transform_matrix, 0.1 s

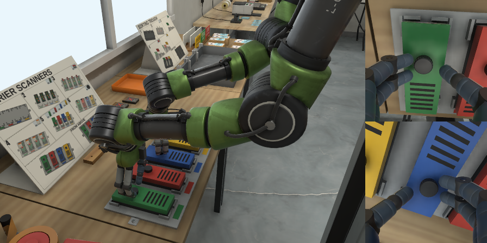R 495 -46 60, -3 3 -100, -51 86 4, 32, tips 0 -25 145, 12 24 146, -12 25 146. L 492 146 59, -1 3 -100, -4 -100 -3, 33, tips 0 26 145, 12 -24 146, -12 -24 146. Base. Camera 173 670 623, 28 -81 -52, -95 -32 0
right matrix: -0.862 -0.506 -0.031 0.495 -0.507 0.862 0.026 -0.046 0.014 0.038 -0.999 0.060; gripper: 0.032; thumb: 0.000 -0.025 0.145; index: 0.012 0.024 0.146; middle: -0.012 0.025 0.146
left matrix: 0.999 -0.037 -0.014 0.492 -0.037 -0.999 0.034 0.146 -0.015 -0.033 -0.999 0.059; gripper: 0.033; thumb: 0.000 0.026 0.145; index: 0.012 -0.024 0.146; middle: -0.012 -0.024 0.146
base: 0.000 0.000 0.000

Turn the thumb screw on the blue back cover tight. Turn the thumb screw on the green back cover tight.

right matrix: -0.439 -0.898 -0.025 0.499 -0.899 0.439 0.015 -0.044 -0.002 0.029 -1.000 0.059; gripper: 0.033
left matrix: 0.854 0.521 -0.019 0.495 0.521 -0.853 0.024 0.145 -0.004 -0.030 -1.000 0.059; index: 0.012 -0.025 0.146
